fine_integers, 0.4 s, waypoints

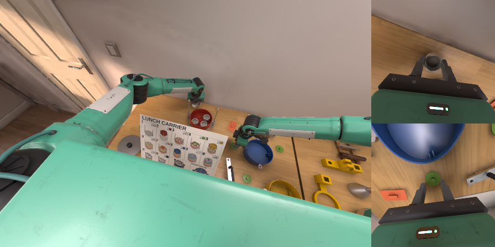R 490 -203 52, 0 0 -100, -99 14 0, 38. L 753 102 39, 20 3 -98, 14 -99 -1, 43. Base. Camera 125 16 739, 52 13 -84, 25 -97 0
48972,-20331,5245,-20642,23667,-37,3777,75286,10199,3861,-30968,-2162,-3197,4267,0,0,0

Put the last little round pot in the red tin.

48992,-20309,5268,-20648,23668,-32,3777,73256,9391,9354,-30419,-5131,-3139,3304,-1,12,4
